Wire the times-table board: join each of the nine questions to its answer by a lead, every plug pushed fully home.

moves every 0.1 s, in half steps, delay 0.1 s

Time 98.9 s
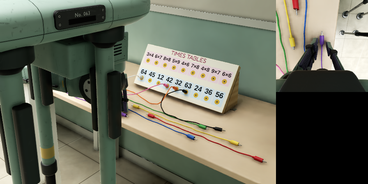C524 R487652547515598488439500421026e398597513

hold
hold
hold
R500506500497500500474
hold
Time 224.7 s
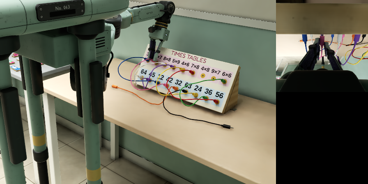C524 R524618623479594474577499436013e474569575

hold
hold
R506508511
R512512519
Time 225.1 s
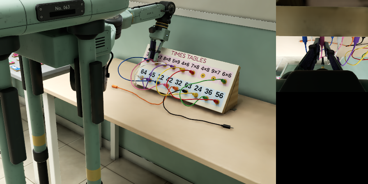C524 R524618623479594474577500437013e474570575

R513514517
R515516519
hold
hold
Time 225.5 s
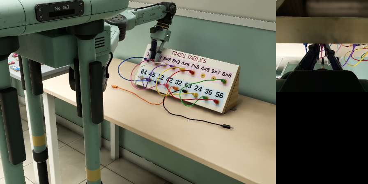C524 R525619625478593472577500437013e480572574

R502506506
R496500498
R495498496
hold
